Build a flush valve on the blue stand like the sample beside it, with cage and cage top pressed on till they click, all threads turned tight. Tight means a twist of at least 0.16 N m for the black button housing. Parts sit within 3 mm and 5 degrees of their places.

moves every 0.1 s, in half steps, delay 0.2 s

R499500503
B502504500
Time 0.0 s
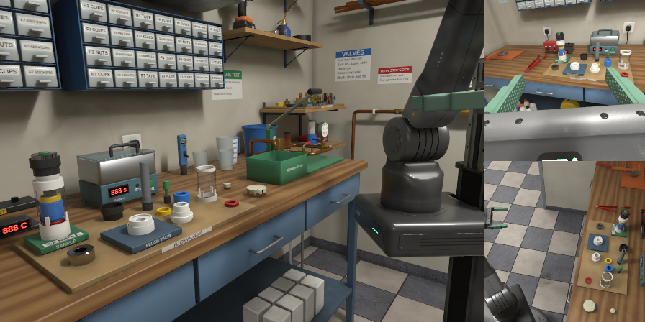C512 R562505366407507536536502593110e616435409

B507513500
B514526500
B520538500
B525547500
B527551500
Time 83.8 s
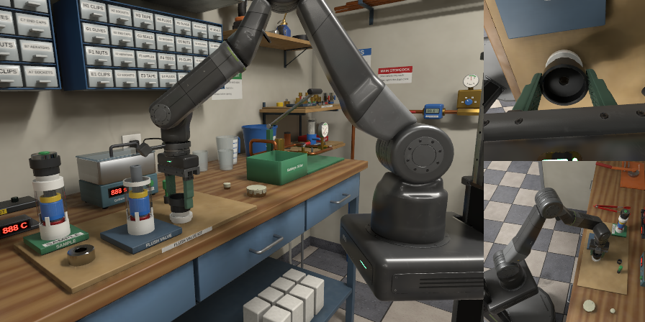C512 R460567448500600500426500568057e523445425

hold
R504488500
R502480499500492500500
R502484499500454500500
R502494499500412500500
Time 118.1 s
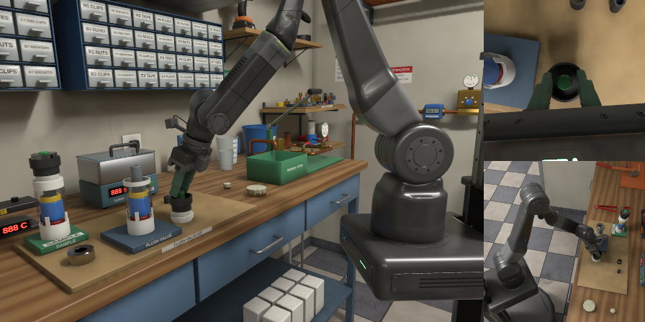C512 R458560450462591518543500590032e536436421

R541454462500498500500
R534458445500494500500
R510474429500492500500
R485494417500490500500
R463512411500488500500
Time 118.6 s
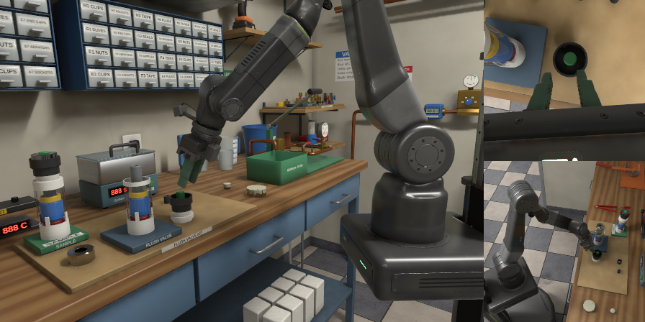C512 R466550440461590517541500591032e550430416

R453522409500486500500
R448524412500486500500
R445524414500486500500
R437524420498486501500
R426526431498484501500
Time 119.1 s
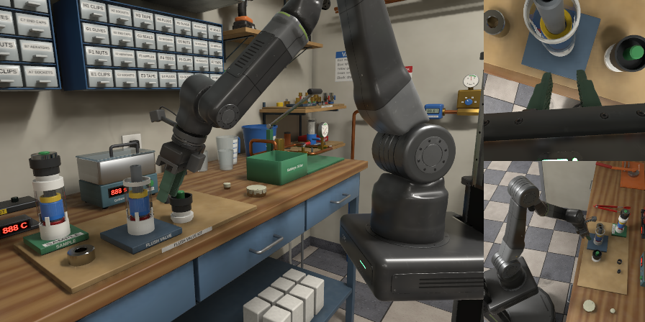C512 R455555416459590513530499595032e539435406

R418526444499484503500
R413524456499486503538
R409522470498486501500
R409520483500486500500
R426514494501490502500
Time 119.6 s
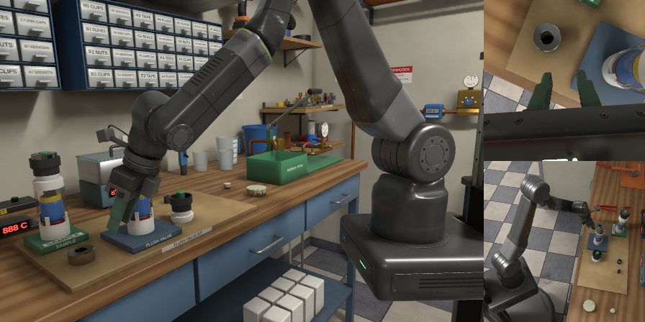C512 R432562399457590507516500599032e522447399

R449508498499492503500
R475502500
hold
hold
R503498501
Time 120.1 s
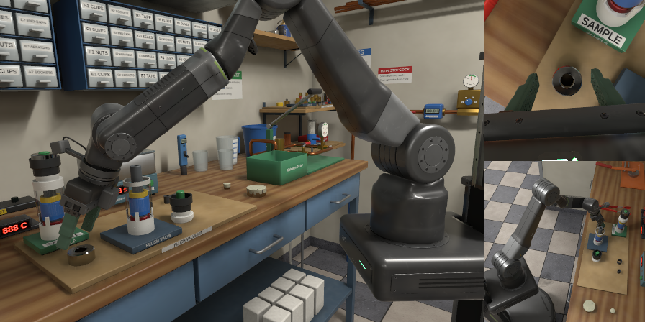C512 R417565398457590504509500600070e514454398

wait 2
R504514503
R502528504
R502532504
R504524503
R504512503
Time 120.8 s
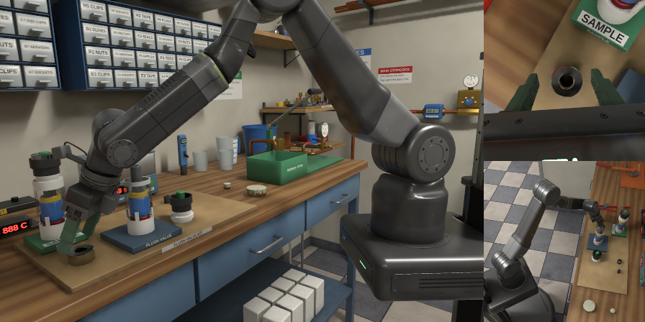C512 R417570398456590504509500600070e512457398

hold
hold
R503498501500500500474
hold
hold
hold
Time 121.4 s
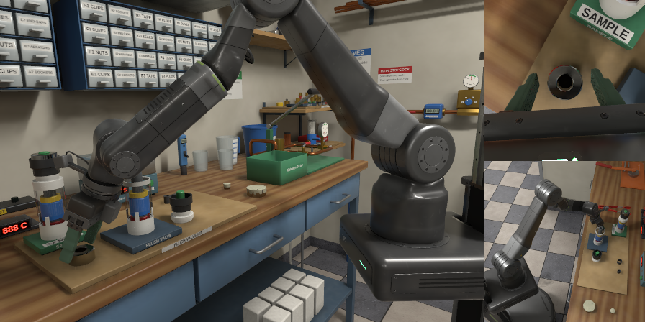C512 R418572398457590504509500600070e511457398

hold
hold
R500498500500500500495
hold
hold
hold
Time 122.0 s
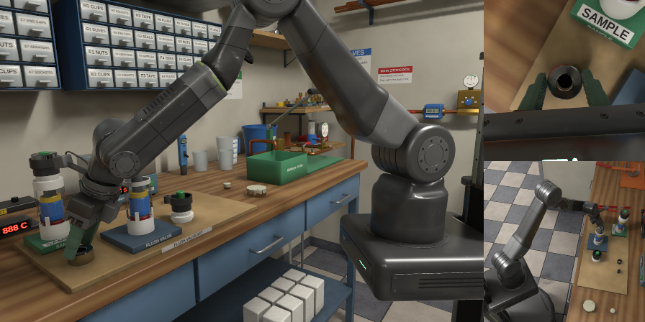C512 R418572398457590504509500600048e511457398

hold
hold
R504498503
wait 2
R501498502
hold
R501494502
R503472501
R503444501
R503418501
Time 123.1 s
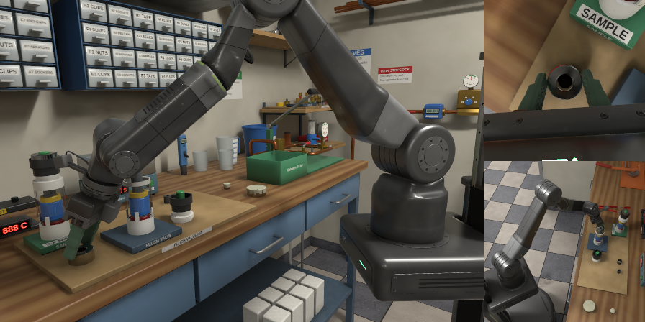C512 R418570398457590504509500600048e513456398

R503400501
R503392501
R505392504
R510394515500504500500
R521398527500508500500
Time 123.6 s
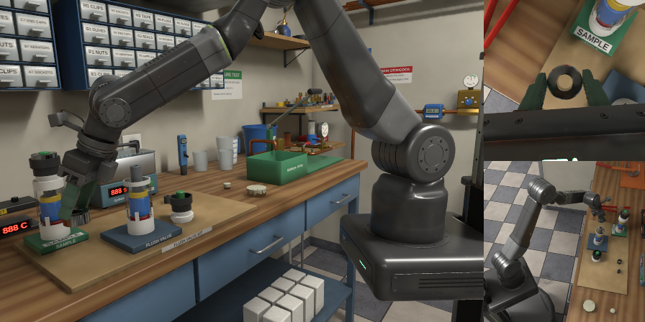C512 R418544399456590504509500600048e524445401

R537412544500512500500
R551430561500516500500
R560452574500520500500
R565472583500522500500
R569492586502522499500
